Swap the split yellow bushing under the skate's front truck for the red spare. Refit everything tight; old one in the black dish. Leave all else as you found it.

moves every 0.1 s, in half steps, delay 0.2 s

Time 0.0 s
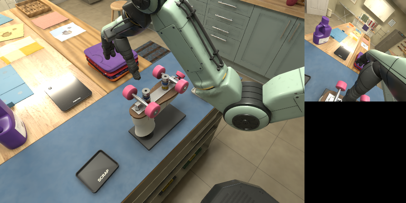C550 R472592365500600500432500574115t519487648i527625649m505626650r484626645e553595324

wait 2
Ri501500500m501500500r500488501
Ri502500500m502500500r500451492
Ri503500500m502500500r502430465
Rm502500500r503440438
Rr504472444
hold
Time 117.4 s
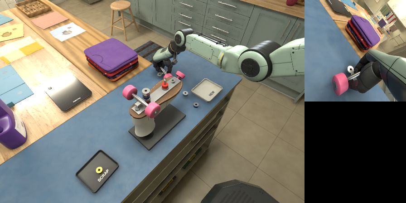C550 R509673449514599509413508548016t519531648i521579650m508552590r487549579e576593364

Rt501505499i501494498m500500499r500500499
Rt501512497i502488496m500500496r500500496
Rt502518496i503484495
Rm500500496r500500496
Ri502485496m500500496r500500497
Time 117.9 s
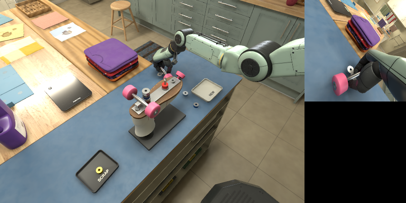C550 R509673449514599509413508548012t520533648i521576650m508552586r487549576e576593364

Rm500500496r500500497
Rm500500496r500501497
R500490500i502484495m500500496r500501497e500490500
R500476500e500476500
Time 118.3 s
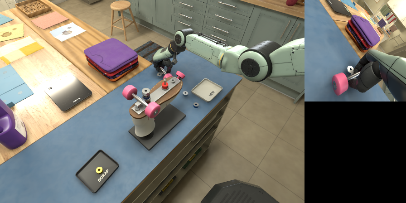C550 R509673449514599509413508548012t520533648i521576650m508552582r487549573e576593364

R500458500m500500496r500501497e500464500
R502446499e502462499
R502444499e502462499
R500454500m500502499r500501498e500460500
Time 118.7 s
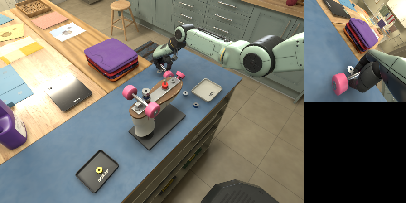C550 R509666449514599509413508548012t520533648i521576650m508553578r487550570e576588364

R500462500e498460501
R500462500e498460501
R500468500e498458501
R502480499e497464503
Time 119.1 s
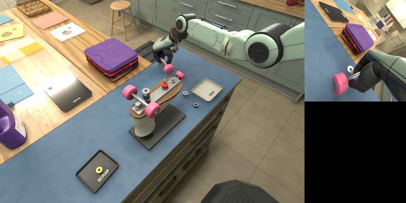C550 R509655449514599509413508548013t520533648i521576650m508554576r487551567e576577364

Re498484501
hold
R498500501
hold
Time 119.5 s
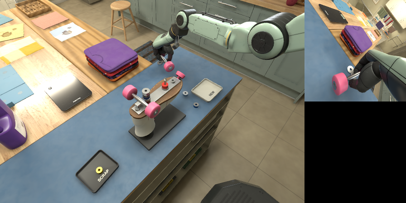C550 R509653449514599509413508548013t520533648i521576650m508554576r487551567e576573364

hold
R499484498
R502468499500498500500
R502446499500494500500
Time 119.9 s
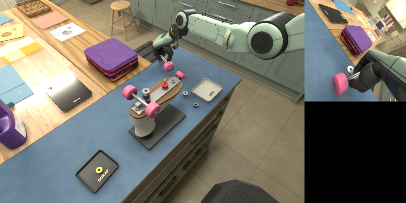C550 R509653449514599509413508548013t520533648i521576650m508554576r487551567e576573365

R502424499498492501500
R500404500498492501500
R500394500498492501500
R500390497498490501500
